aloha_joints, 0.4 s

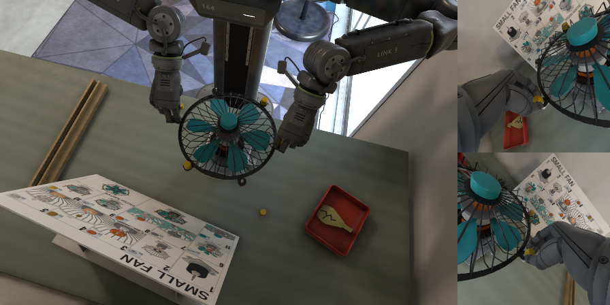R joints 119 32 -115 126 66 -66 93, 461 -48 158, 0 0 -100, 99 15 0, 7, tips 12 28 104, 20 48 105, 5 47 105, -9 36 47, -18 35 42. L joints 115 67 -111 130 67 -63 58, 468 213 158, 0 1 -100, -98 20 0, 7, tips 13 -28 104, 21 -49 105, 5 -46 105, -9 -36 47, -18 -35 43. Torso joints 645. Base. Camera 793 144 732, -42 -7 -90, -25 97 4
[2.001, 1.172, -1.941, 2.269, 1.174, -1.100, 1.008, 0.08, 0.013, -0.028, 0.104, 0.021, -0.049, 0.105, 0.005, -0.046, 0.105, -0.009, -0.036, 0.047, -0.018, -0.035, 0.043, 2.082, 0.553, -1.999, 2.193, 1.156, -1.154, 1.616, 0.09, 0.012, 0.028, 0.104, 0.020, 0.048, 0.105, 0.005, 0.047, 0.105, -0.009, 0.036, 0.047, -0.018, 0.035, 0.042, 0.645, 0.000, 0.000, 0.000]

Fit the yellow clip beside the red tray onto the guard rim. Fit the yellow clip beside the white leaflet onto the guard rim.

[1.986, 1.173, -1.948, 2.271, 1.152, -1.090, 1.018, 0.00, 0.013, -0.043, 0.099, 0.019, -0.041, 0.102, 0.005, -0.037, 0.100, -0.009, -0.036, 0.047, -0.018, -0.035, 0.042, 2.066, 0.552, -2.007, 2.197, 1.131, -1.153, 1.630, 0.00, 0.014, 0.041, 0.099, 0.018, 0.039, 0.102, 0.005, 0.040, 0.102, -0.009, 0.036, 0.047, -0.018, 0.035, 0.042, 0.645, 0.000, 0.000, 0.000]
